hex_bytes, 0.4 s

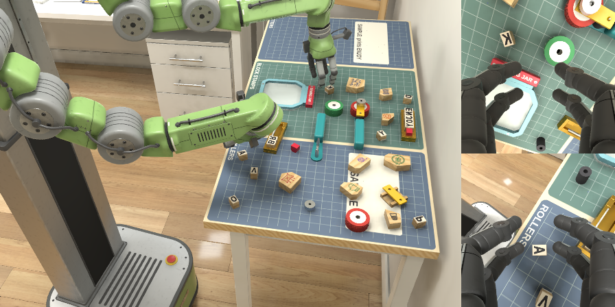R -24 837 973, -22 76 62, 94 0 33, 36, tips 18 -26 147, 18 26 147, -18 26 147, -18 -26 147. L 229 809 1190, 14 99 3, 19 0 -98, 37, tips 18 26 147, 18 -27 147, -18 -27 147, -18 27 146. Base. Camera 916, -4 68 73, 100 6 0

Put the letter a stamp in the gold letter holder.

7DF80981A800800800BBD8008138008007E98068007E980680081A8067FD7FF7F9800800800B4E800800800800800800800800800800800800800800800
